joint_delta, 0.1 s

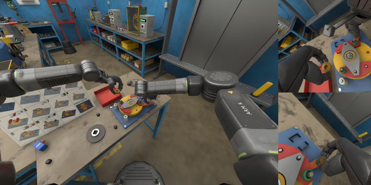R joints 88 15 -106 92 54 -92 120, 506 -64 67, 0 0 -100, 79 -62 0, 23, tips 17 28 125, 24 66 125, 6 65 124, -10 42 57, -22 42 51. L joints 101 48 -104 106 77 -49 31, 500 143 166, 0 0 -100, -83 56 0, 27, tips 15 -26 124, 24 -69 125, 6 -67 125, -10 -43 56, -22 -42 51. Torso joints 385. Base. Head 0 45. Camera 75 2 579, 70 0 -71, 0 -100 0

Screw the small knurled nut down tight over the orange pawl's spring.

R534594460593436708270496t499503499i500500500m500500500r500500500l500500500 L502500501499504498498485t501487496i499507498m500507497r500500500l501501501 T498 B500500500
